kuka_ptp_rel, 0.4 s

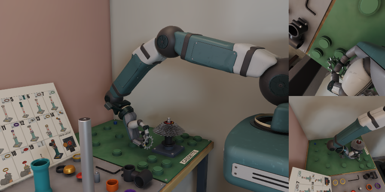R joints 6 67 67 99 0, 462 -24 86, -100 10 0, 0 0 -100, 0, tips 18 36 106, 20 56 108, 7 45 63. Torso joints 646. Base. Camera 4 632 405, 58 -79 -20, -81 -59 -1

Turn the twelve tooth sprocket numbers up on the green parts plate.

PTP_REL {A1 0.15, A2 2.09, A3 -0.83, A4 3.22, A5 0.03}
